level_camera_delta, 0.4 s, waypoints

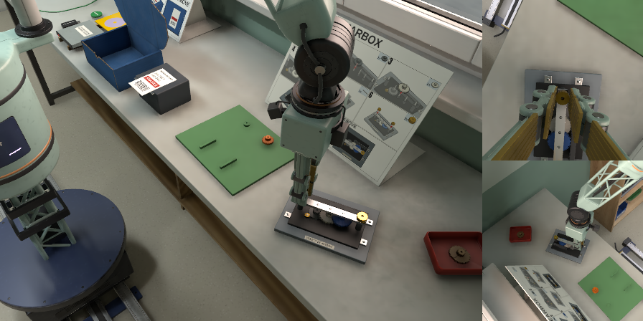R 130 679 560, 0 100 0, 48 0 88, 21. Camera 757, 0 72 69, 100 0 0

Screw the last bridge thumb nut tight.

R500501500500505500480
